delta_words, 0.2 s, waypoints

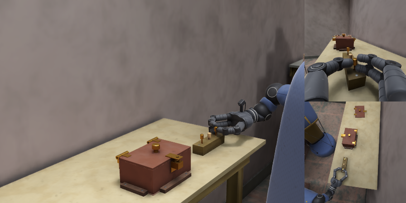R 227 504 1415, -83 8 -55, -55 0 83, 6, tips 0 -17 158, 15 13 159, -15 11 161. Base. Camera 562, -1 26 96, 100 2 0

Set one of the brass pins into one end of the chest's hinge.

R up 8 tipaway 0 close 6t500510494i500490496m500491494 B500500500
